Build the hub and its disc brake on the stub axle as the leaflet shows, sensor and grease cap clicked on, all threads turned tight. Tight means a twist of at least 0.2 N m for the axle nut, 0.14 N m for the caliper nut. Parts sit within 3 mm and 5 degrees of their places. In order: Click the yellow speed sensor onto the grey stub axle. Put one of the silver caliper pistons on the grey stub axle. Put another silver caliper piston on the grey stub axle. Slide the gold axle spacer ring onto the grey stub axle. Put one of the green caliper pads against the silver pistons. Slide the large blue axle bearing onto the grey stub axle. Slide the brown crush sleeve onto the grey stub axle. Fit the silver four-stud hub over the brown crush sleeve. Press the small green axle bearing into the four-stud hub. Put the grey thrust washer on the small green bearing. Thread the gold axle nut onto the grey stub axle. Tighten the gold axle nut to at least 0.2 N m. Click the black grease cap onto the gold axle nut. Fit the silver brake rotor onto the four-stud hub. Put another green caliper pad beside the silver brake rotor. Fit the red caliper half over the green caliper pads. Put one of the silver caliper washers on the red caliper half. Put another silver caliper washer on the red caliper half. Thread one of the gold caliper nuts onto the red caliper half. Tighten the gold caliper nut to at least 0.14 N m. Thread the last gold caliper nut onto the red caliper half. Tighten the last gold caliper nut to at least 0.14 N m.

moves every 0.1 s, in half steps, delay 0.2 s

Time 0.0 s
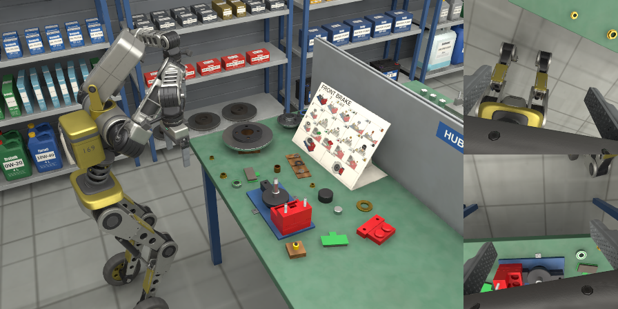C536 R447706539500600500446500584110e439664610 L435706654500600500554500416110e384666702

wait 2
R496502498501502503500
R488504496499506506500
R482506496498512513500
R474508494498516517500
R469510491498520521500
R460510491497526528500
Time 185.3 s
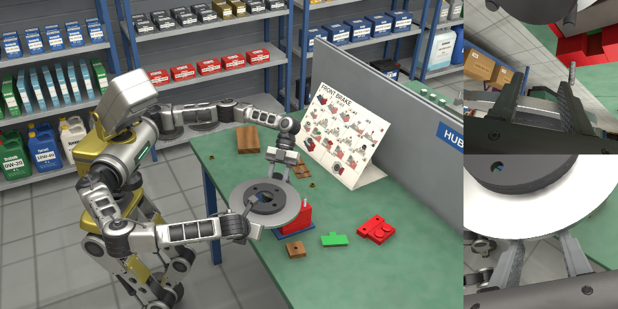C536 R505745492526572564592501461041e418706451 L527745544472573437592501461041e487714625

B501500499
B502500498
B503500497
B504500495
B505500494
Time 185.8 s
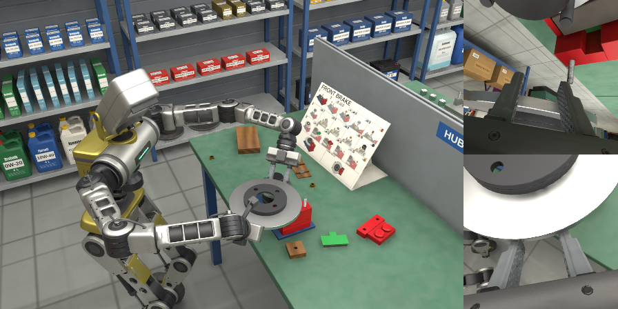C536 R505745491527572564592501460041e418706451 L528745543472573437592501460041e488714624

B506500493
B507500491
B508500490
B509500490
B510500489
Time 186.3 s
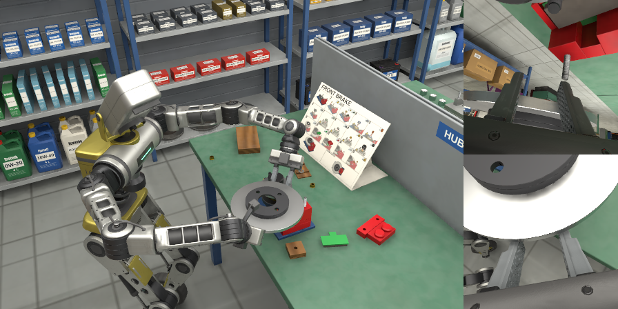C536 R506745488528572563591501458041e417706449 L530745538470573438591501458041e492714620

B510500488
B510500488
B511500488
B511500488
B510500488
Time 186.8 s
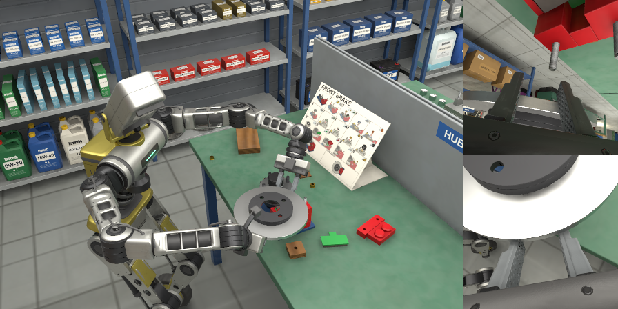C536 R507745481531572562589501454041e417706447 L533745531468573439589501454041e499714614

B510500488
B510500488
B509500489
B508500490
B508500491
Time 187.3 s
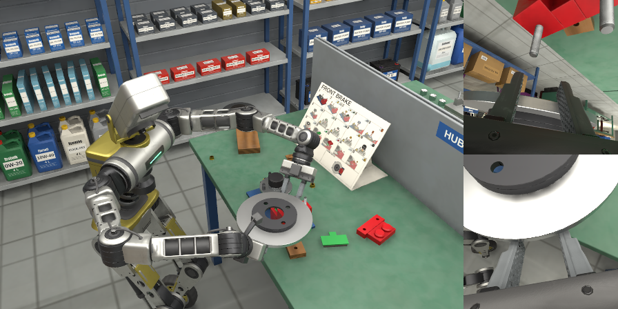C536 R508745474534572560586501450041e417706444 L536745522465573441587501450041e506714607

B507500492
B506500493
B504500495
B503500496
B502500498
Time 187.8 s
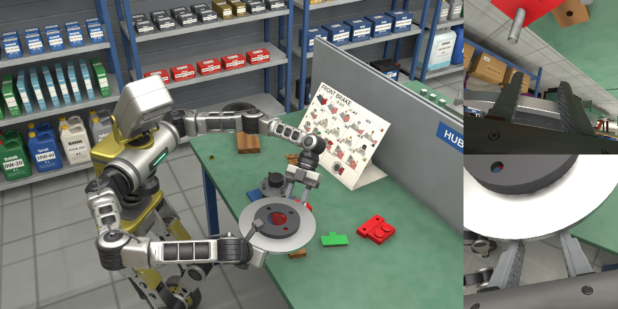C536 R509745469536572559585501447041e416706441 L539745516463573442585501447041e511714602

hold
B501500499
B502500498
B503500496
B504499495
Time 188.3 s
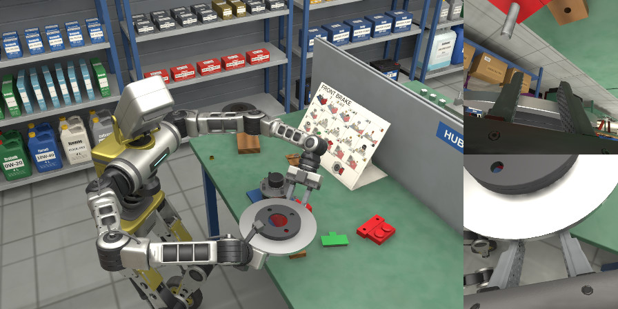C536 R509745467536572559584501446041e416706441 L539745515463573442585501447041e512714601

B505499494
B506500493
B507500491
B509500490
B509500490
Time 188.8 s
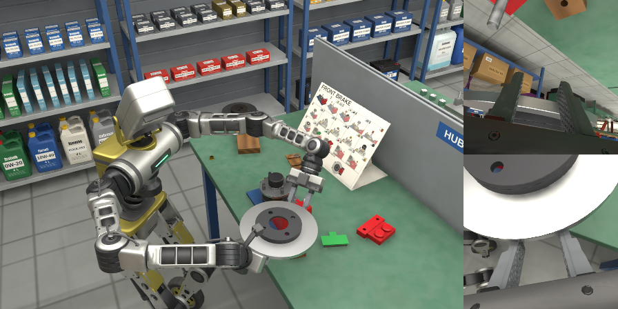C536 R509745464538572558583501445041e416706439 L540745511461573443584501445041e515714597

B510500489
B510500488
B510500488
B510500488
B511500488
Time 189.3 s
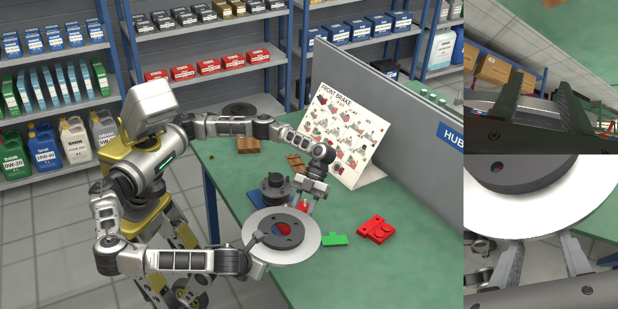C536 R509745458540572556581501441041e415706437 L542745503459573445581501442041e521714591

B511500487
B510500488
B509500488
B509500489
B509500490
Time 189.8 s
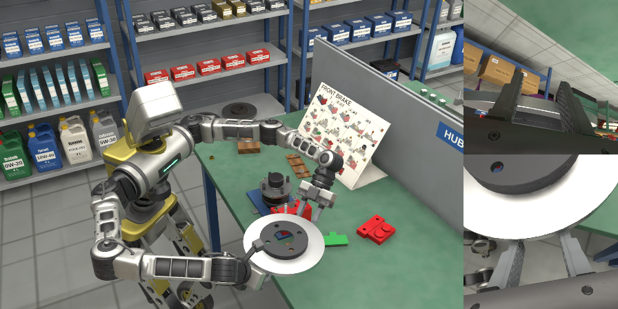C536 R509745450542572555578501438041e414706434 L544745494457573447578501438041e527714583

B508500491
B507500492
B506500493
B504500495
B503500496
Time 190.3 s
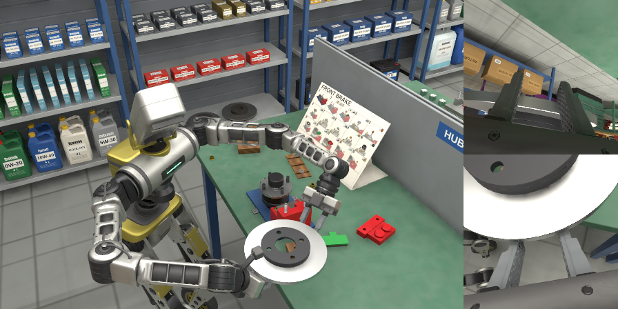C536 R509745444544572553576501435041e413706432 L546745487455573448576501435041e532714576

B502500497
hold
B502500499
B504500496
B506500493
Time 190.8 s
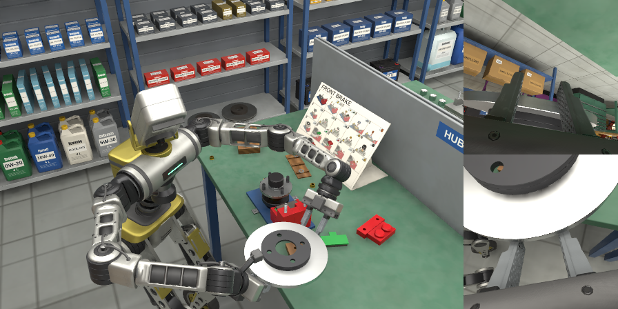C536 R508745442545572552575501434041e413706431 L546745484454573449575501434041e533714573

B508500490
B509500490
B508500491
B505500494
B502500497
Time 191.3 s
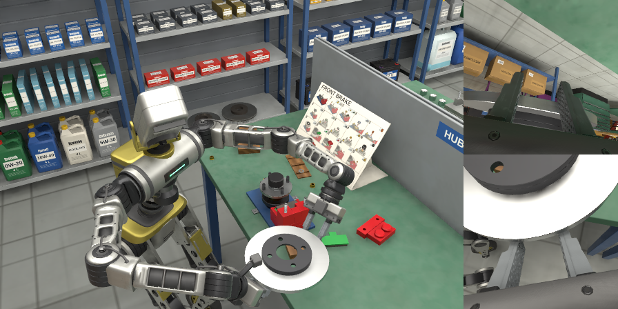C536 R508745438547572551573501432041e412706429 L547745479453573450573501432041e536714569

hold
hold
hold
hold
R499498529500498500500 L497498530500498500500
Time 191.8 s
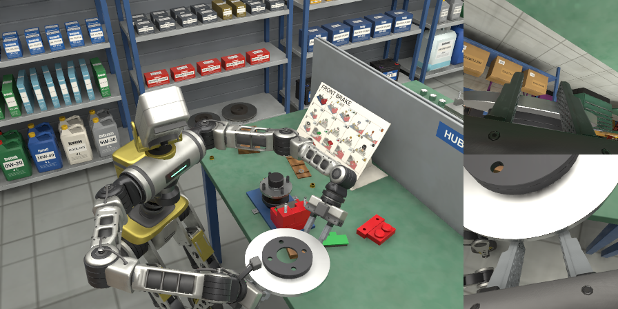C536 R508745436547572551572501431041e412706428 L547745477452573451573501431041e538714566

R500500554 L498498559
R504492578 L498492577496498500500
R508474587502498492500 L494474580493498501500
R507474590501496494500 L487474581
R508476591503496495500 L490476580494498504500
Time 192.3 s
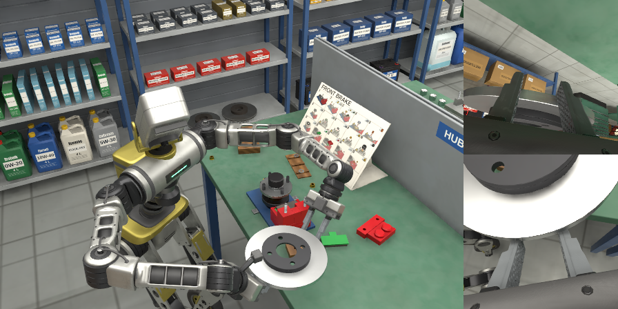C536 R508749447545574550573502432040e411706428 L548749490454575452574502433041e540716578

R508478591503496495500 L490478580e496498585
R508480591503496495500e514478507 L490478580492498503500e493496586
R508478591504496493500 L490476580492498503500
R508476591504496493500 L490478580
R507482590503496495500 L490482580494498504500
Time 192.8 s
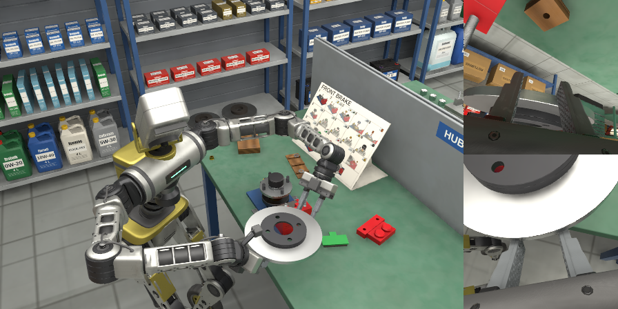C536 R509749468543574551575502434041e413703429 L548749512456575450576502435041e540717602

R509482589503496495500 L490482578
R508482591 L490482578495498502500
R508482591504496493500 L490482578
R507484590504496493500 L489484577492498503500
R509486589503496495500e543468526 L489488577
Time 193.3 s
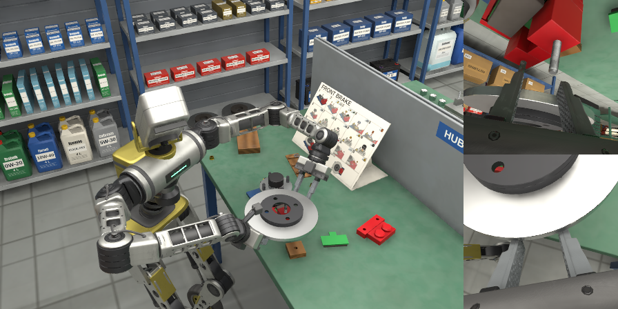C536 R510750488542574552576502436041e420698432 L548750533457575449578502437041e534718622

R508486591503496495500 L490490578494498504500
R509486589504496493500 L491488576
R509488589504496493500 L490490575495498502500
R509490589504496493500 L490492575
R508490591504496493500 L491494576494498504500
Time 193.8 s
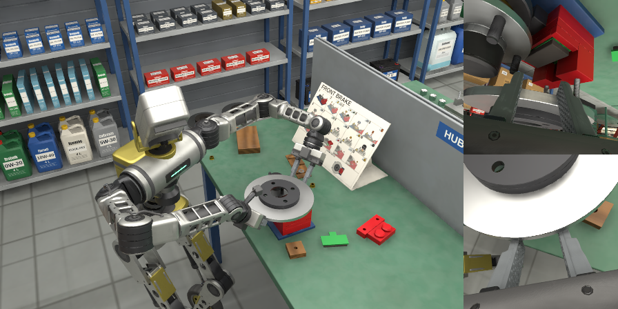C536 R511752512540575553579502438041e432691439 L547751558458574448579502439041e523718639

R508490591504496493500 L491494576494498504500
R509490589505496494500 L491494576
R510490588506496492500 L490496573495498502500
R509492576505496494500 L490498560
R507496562 L489508546496500504500e476502517
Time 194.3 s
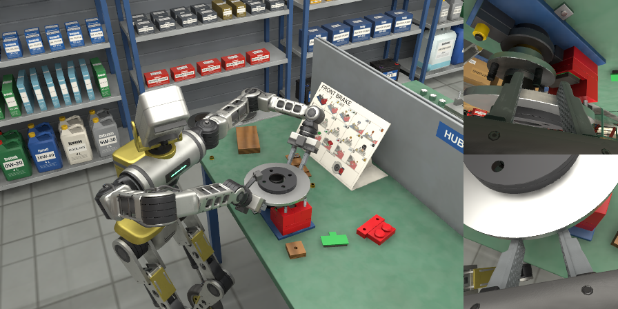C536 R512755533538575554580502440041e446683453 L547754581460574447581501441041e511717650

R506498532502498496500e513484533 L498508530e485508508
R500502509 L501502512
hold
L500500500
hold
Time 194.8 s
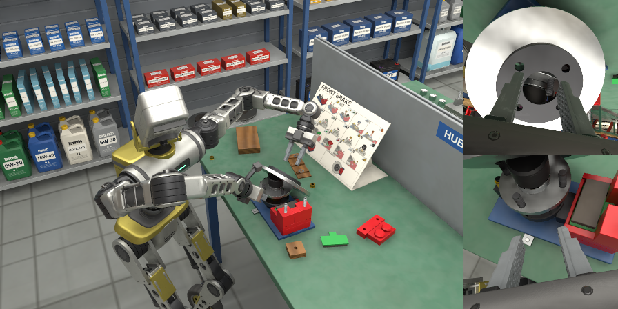C536 R513755544540573556581501442040e452679464 L546754589459572444581501442040e505717654

hold
hold
R488484483 L503476504500502496500
R476468463 L504454506501504489500
R462450441 L507436504497510479500
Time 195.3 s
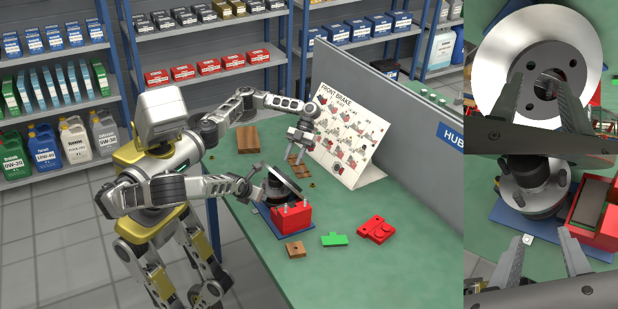C536 R512755543539573556581501442040e452679464 L546754589459573444581501442040e505717654

R452440430 L514428498493516470500
R449434423 L521430488489520454500
R449434423 L528436480485524444500
R451436424 L530442479487528440500
R452442430 L529446478489528441500
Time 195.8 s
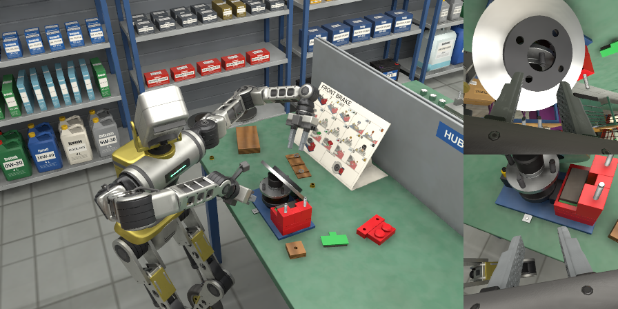C536 R501740526540572556581501441040e434679447 L550737588475579444569474433040e505717654

R461454443 L525456481493522452500
R472468462 L518468487495516464500
R487484480 L510484494498508481500
hold
hold
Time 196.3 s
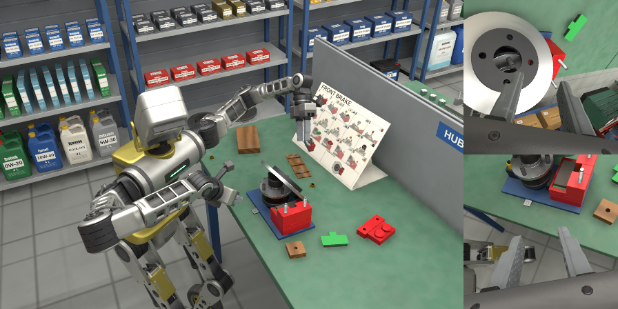C536 R491727511540572556581501442040e413685435 L556725584499581441536445424040e506717653

hold
hold
R502496501503500499500 L500500500
R504492506505500498500e499496502
R506484510510500498500e499494502
R510476516515502496500
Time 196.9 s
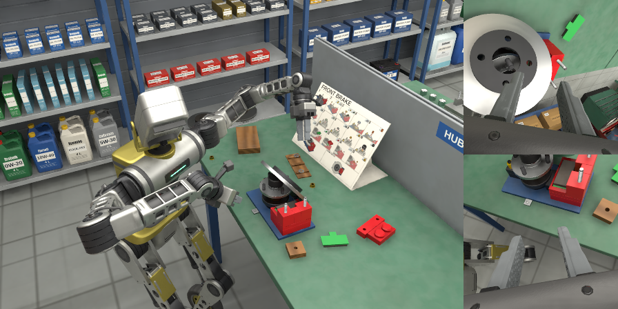C536 R491727511540572556581501442040e412685435 L556725584499581441536445424040e506717653

R513466518522504495500e499506497
R517458520528504494500e499506497
R524446519533506492500e499508497
R530436515538510490500e500510496
R536428509541512489500e500510496
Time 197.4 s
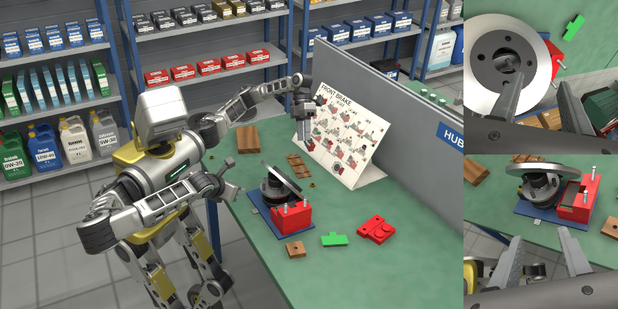C536 R494720515543560567580508441040e412685435 L556725584499581441536445424040e506717653

R543420499544516488500e501512494
R549414486548522488500e501514494
R555412469550528489500e499514493
R560414451550534489500e499516493
R563420431549538491500e499516493
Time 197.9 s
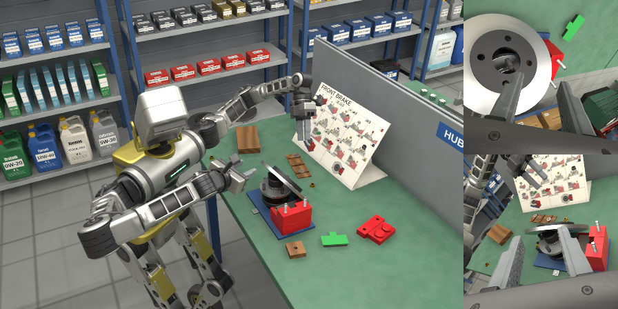C536 R503702516556530577575523437040e413688434 L556725584499581441536445424040e507717653

R566430412548544497500
R563446395547548503500
R559466382546552507500e499520493
R554490368544554515500e499522493
R547516365542552523500e501520494
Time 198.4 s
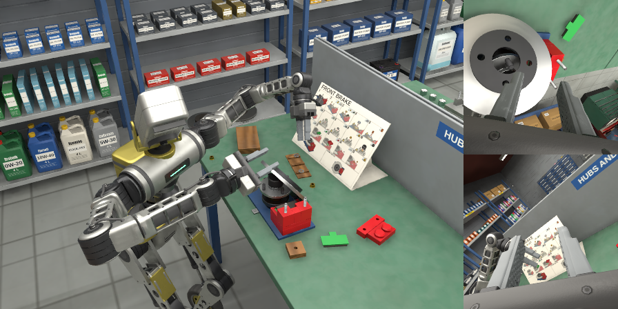C536 R522680496584492554549553431040e412692432 L556725584499581441536445424040e506716653

R534538368539550530500e501520494
R518560377535548537500e498516495
R505580391534542544500e498516495
R491588406532536547500e494514495
R476594423531528549500e491512496
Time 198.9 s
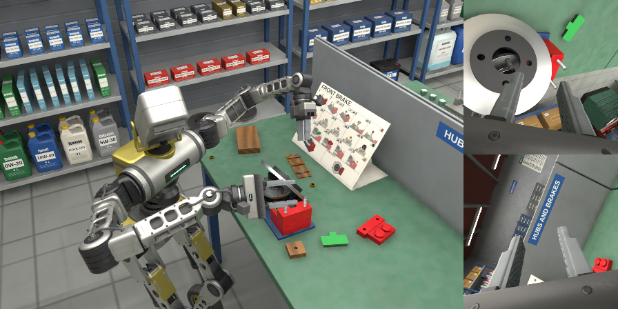C536 R533686461600503506501582443040e412697431 L556725584499581441536445424040e507717653

R462588441529520550500e487510496
R452578456527512549500e487510496
R446568473526504546500
R443558485524498541500
R441544498524494537500
